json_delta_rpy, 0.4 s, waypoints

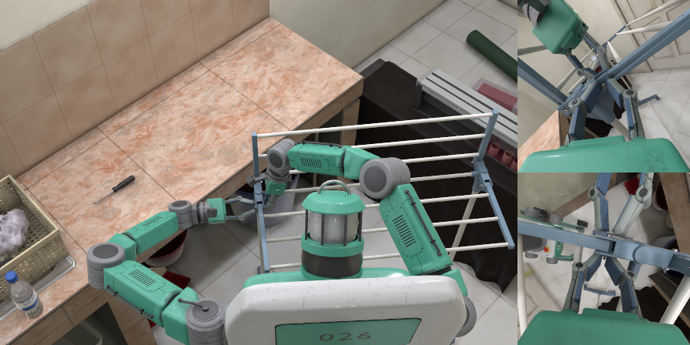R 513 133 152, -12 23 -97, 99 5 -11, 7. L 510 186 149, 5 -100 2, -90 -6 -43, 15. Base. Camera -669 139 1821, 62 1 -79, -3 -100 -4

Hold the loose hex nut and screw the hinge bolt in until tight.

{"right": {"position": {"x": 0.2, "y": 0.1, "z": 0.1}, "rotation": {"roll": 0.1, "pitch": -0.1, "yaw": 0.0}, "grip": 0.05}, "left": {"position": {"x": -0.9, "y": 2.7, "z": 1.4}, "rotation": {"roll": -23.7, "pitch": 26.0, "yaw": -9.7}}, "base": {"forward": -0.1, "left": -0.1, "turn_left": 0.0}}
